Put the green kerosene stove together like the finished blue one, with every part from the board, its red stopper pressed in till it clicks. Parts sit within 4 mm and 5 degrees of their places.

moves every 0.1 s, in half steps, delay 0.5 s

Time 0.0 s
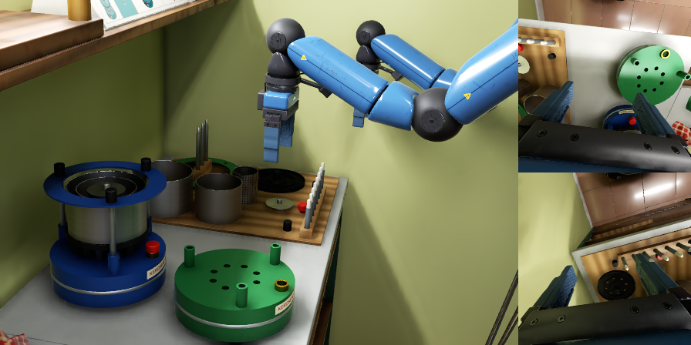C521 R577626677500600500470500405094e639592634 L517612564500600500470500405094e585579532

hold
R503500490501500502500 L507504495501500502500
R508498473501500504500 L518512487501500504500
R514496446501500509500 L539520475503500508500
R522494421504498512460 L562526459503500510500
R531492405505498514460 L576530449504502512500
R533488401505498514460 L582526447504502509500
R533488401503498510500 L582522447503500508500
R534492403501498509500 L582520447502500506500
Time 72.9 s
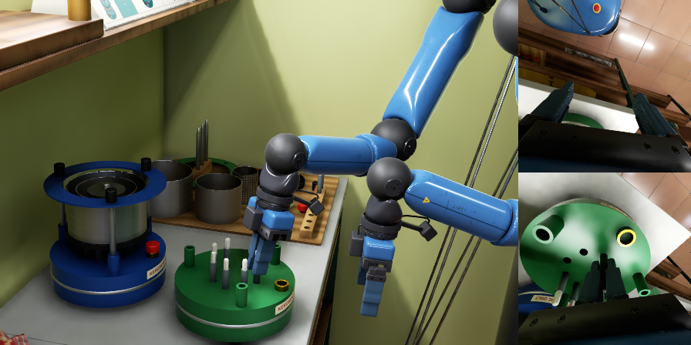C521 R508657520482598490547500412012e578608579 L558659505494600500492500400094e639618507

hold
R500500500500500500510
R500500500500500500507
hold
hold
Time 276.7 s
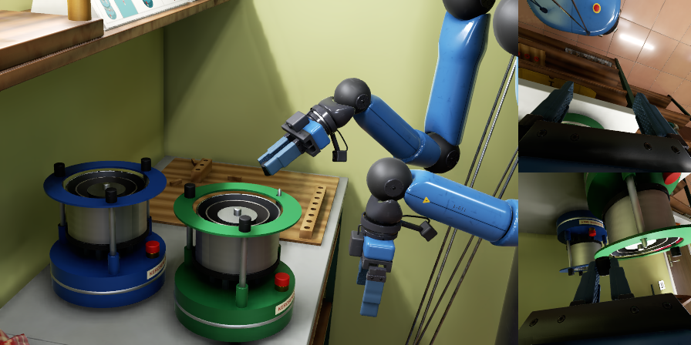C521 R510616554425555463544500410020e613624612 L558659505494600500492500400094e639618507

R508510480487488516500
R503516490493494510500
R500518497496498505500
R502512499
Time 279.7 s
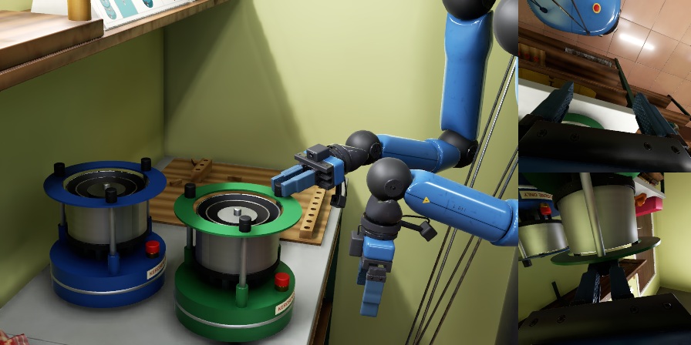C521 R516621539423518439562500422020e626623621 L558659505494600500492500400094e639618507

R498482501
R498464501500498503500
R500450500
R501442502502500499500
R504448512509500489500
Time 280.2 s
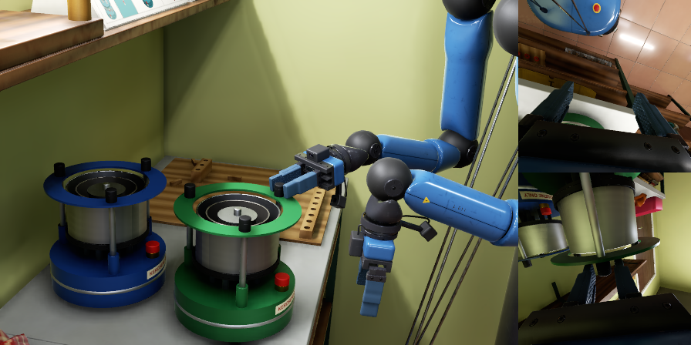C521 R516621539423518439562500422032e626623621 L558659505494600500492500400094e639618507

R506462523518500477540
R509472533522500472540
R510478539522500472540
R510486542522500472540
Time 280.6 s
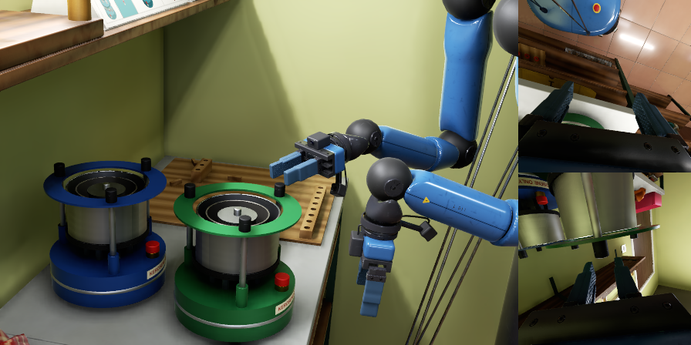C521 R516611539423517438563500422032e624623619 L558659505494600500492500400094e639618507

R513492542522500472540
R513498542522500472532
R513504542520500473500
R511514536520500476500
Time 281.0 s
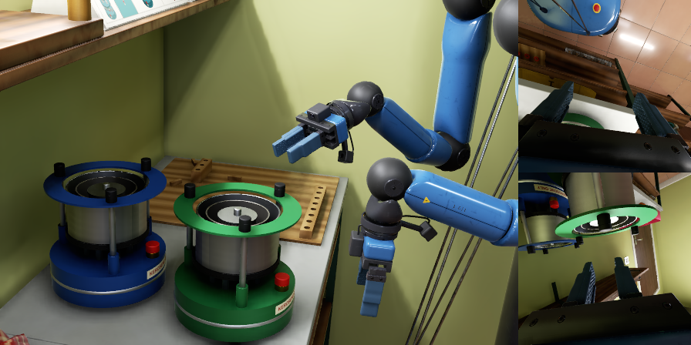C521 R518605545428537442563500422040e620624616 L558659505494600500492500400094e639618507

R509520530518500477500
R505520521513502484500
R504518509507500490500
R502510503504500495500
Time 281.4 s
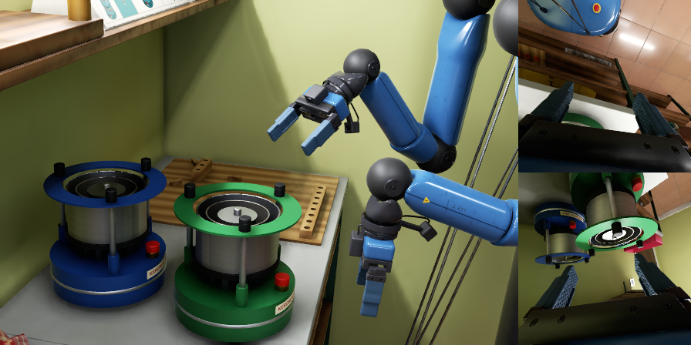C521 R520603554438560449563500422094e610623611 L558659505494600500492500400094e639618507

hold
hold
hold
hold
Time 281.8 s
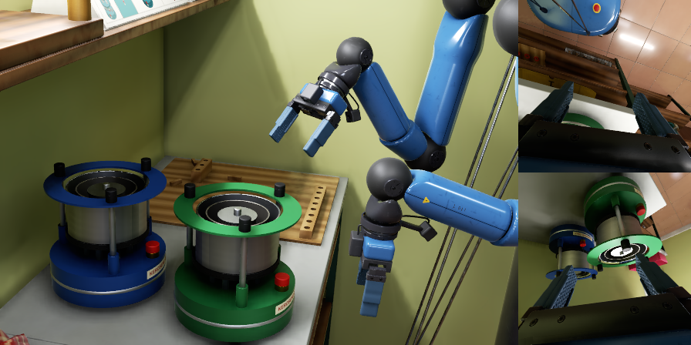C521 R522607560447573457563500422094e603623608 L558659505494600500492500400094e639618507

hold
hold
hold
hold
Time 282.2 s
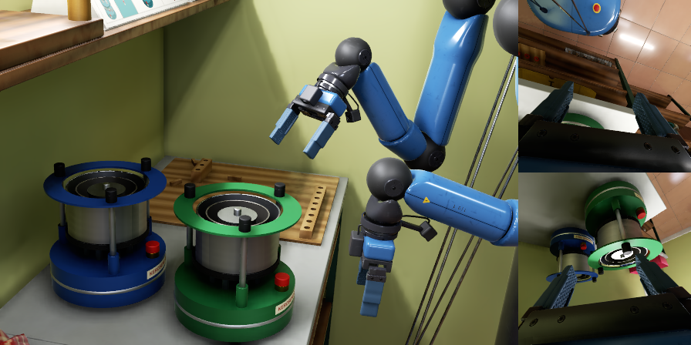C521 R522608560448574458563500422094e603623608 L558659505494600500492500400094e639618507

hold
hold
hold
hold
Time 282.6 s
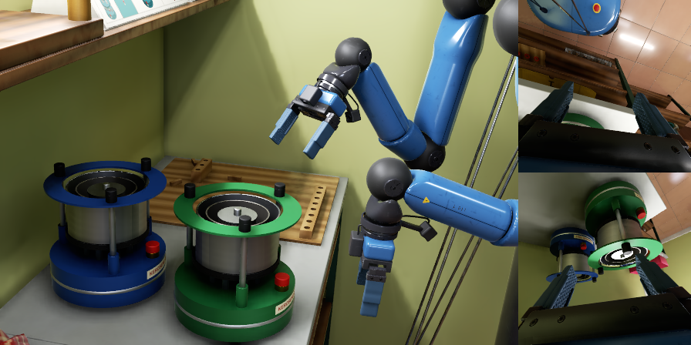C521 R522608560448574458563500422094e603623608 L558659505494600500492500400094e639618507

done
